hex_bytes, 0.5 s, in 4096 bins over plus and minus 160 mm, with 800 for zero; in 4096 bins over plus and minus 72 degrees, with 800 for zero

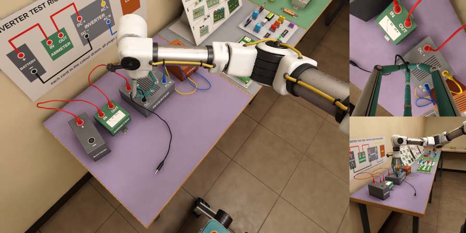R -100 711 467, 0 100 1, 33 -1 94, 1, tips 0 -6 198, 5 3 198, -8 5 198. Base. Camera 819, 3 88 47, 100 -3 0

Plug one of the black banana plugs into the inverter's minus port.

82C80C631800800800F0380066587A9BB8FE8AF64690A8B67F77FF800
